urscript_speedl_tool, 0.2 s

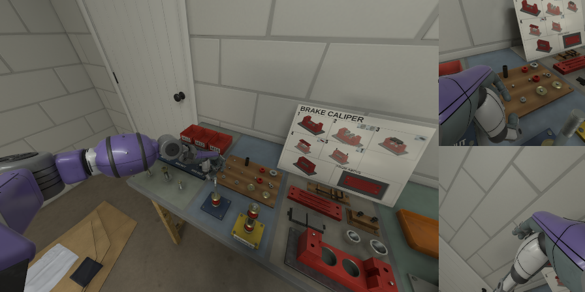R 345 55 216, -75 9 66, 63 -21 75, 96, tips 15 -12 123, 21 106 124, 4 106 125, -13 107 122. L 1 443 366, 42 85 -31, -62 2 -78, 14, tips 17 -26 106, 17 -67 107, 6 -44 74, -10 -40 65. Base. Camera 523, 0 63 78, 100 0 0

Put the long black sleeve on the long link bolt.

speedl(in_tool([0.000, 0.000, 0.000, 0.00, 0.00, 0.00]), a=5) # right
rq_move(0) # right
set_thumb([0.000, 0.000, 0.000]) # right
set_index([0.000, 0.000, 0.000]) # right
set_middle([0.000, 0.000, 0.000]) # right
set_ring([0.000, 0.000, 0.000]) # right
speedl(in_tool([-0.011, -0.236, 0.013, 0.01, 0.04, 0.02]), a=5) # left
rq_move(217) # left
set_thumb([0.000, 0.000, 0.000]) # left
set_index([0.000, 0.000, 0.000]) # left
set_middle([0.005, 0.000, 0.003]) # left
set_ring([0.000, 0.001, 0.007]) # left
set_base([0.000, 0.000, 0.00])
